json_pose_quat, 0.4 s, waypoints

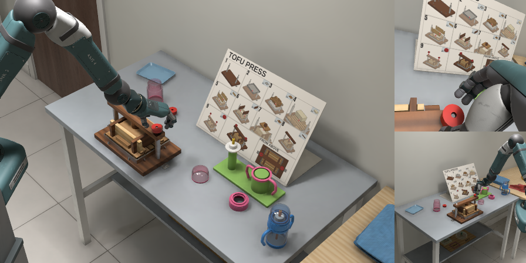R 431 -397 964, 28 10 -95, 32 -95 0, 48, tips 15 16 124, 21 79 125, 4 78 125. Base. Camera -951 -749 2137, 75 12 -65, 16 -99 1
{"arm": {"position": [0.431, -0.397, 0.964], "rotation": [0.025, -0.976, -0.159, -0.148], "gripper": 0.048, "thumb": [0.015, 0.016, 0.124], "index": [0.021, 0.079, 0.125], "middle": [0.004, 0.078, 0.125]}, "base": [0.000, 0.000, 0.000]}

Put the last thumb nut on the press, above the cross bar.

{"arm": {"position": [0.497, -0.395, 0.990], "rotation": [0.024, -0.962, -0.250, -0.109], "gripper": 0.052, "thumb": [0.015, 0.013, 0.124], "index": [0.021, 0.080, 0.125], "middle": [0.004, 0.080, 0.125]}}
